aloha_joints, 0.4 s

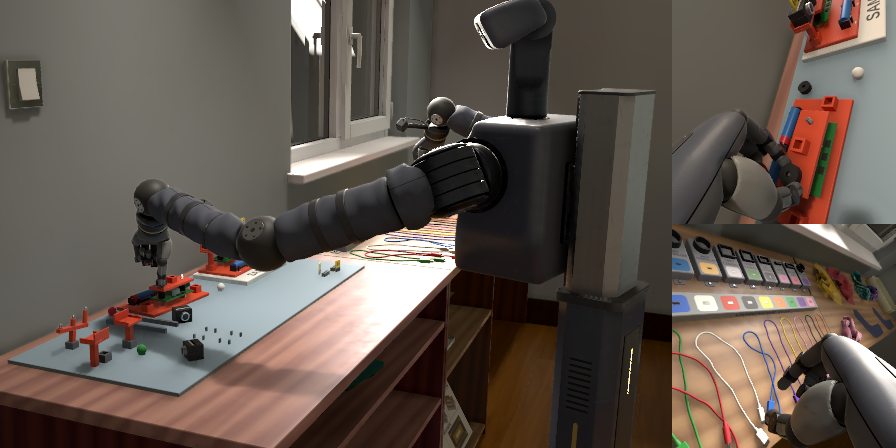R joints 64 66 -45 93 47 -92 49, 572 -498 211, -4 -8 -100, 81 -59 1, 13, tips 15 27 124, 15 66 126, 7 44 74, -10 40 66, -22 39 60. L joints 63 27 -35 48 64 -69 -34, 727 279 73, 0 0 -100, -81 59 0, 8, tips 16 -31 124, 15 -63 125, 7 -44 64, -10 -41 57, -22 -40 52. Torso joints 610. Base. Camera -587 1343 551, 61 -77 -21, -78 -62 2
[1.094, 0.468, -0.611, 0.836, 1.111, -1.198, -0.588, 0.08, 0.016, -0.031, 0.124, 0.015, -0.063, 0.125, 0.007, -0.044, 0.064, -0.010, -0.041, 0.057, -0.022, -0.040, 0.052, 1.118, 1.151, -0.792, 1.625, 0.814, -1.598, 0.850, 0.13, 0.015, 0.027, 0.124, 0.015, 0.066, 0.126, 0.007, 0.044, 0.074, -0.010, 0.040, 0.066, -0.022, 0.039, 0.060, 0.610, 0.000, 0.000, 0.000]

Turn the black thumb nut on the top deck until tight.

[1.064, 0.495, -0.622, 0.951, 1.023, -1.185, -0.369, 0.15, 0.016, -0.025, 0.124, 0.015, -0.069, 0.125, 0.007, -0.043, 0.066, -0.010, -0.041, 0.058, -0.021, -0.040, 0.054, 1.118, 1.152, -0.791, 1.626, 0.814, -1.598, 0.851, 0.12, 0.015, 0.027, 0.124, 0.015, 0.066, 0.126, 0.006, 0.044, 0.074, -0.010, 0.040, 0.066, -0.021, 0.039, 0.060, 0.610, 0.000, 0.000, 0.000]
